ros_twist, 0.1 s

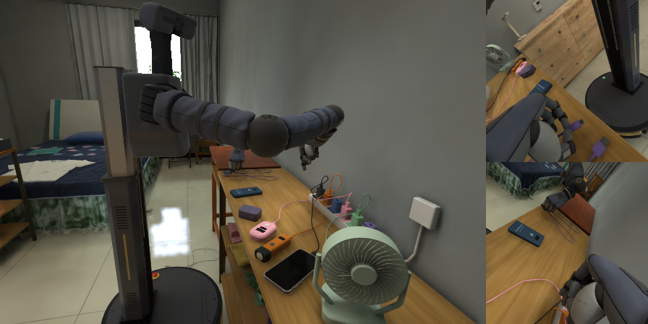R 555 -146 184, 0 0 -100, -5 100 0, 0, tips 21 44 80, 17 48 125, 7 44 74, -10 40 66, -21 35 61. L 334 249 33, -11 0 -99, 26 96 -3, 0, tips 18 -38 106, 20 -51 108, 7 -45 63, -10 -43 56, -22 -42 51. Base. Camera 182 -942 442, 17 95 -28, 99 -17 3

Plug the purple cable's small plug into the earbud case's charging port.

right_twist: {linear: {x: 0.000, y: 0.000, z: 0.000}, angular: {x: 0.00, y: 0.00, z: 0.00}}
right_gripper: {position: 0.000}
right_thumb: {thumb_x: 0.000, thumb_y: 0.000, thumb_z: 0.000}
right_index: {index_x: 0.000, index_y: 0.000, index_z: 0.000}
right_middle: {middle_x: 0.000, middle_y: 0.000, middle_z: 0.000}
right_ring: {ring_x: 0.000, ring_y: 0.000, ring_z: 0.000}
right_little: {little_x: 0.000, little_y: 0.000, little_z: 0.000}
left_twist: {linear: {x: 0.000, y: 0.000, z: 0.000}, angular: {x: 0.00, y: 0.00, z: 0.00}}
left_gripper: {position: 0.000}
left_thumb: {thumb_x: 0.000, thumb_y: 0.000, thumb_z: 0.000}
left_index: {index_x: 0.000, index_y: 0.000, index_z: 0.000}
left_middle: {middle_x: 0.000, middle_y: 0.000, middle_z: 0.000}
left_ring: {ring_x: 0.000, ring_y: 0.000, ring_z: 0.000}
left_little: {little_x: 0.000, little_y: 0.000, little_z: 0.000}
cmd_vel: {linear: {x: 0.000, y: 0.000}, angular: {z: 0.00}}
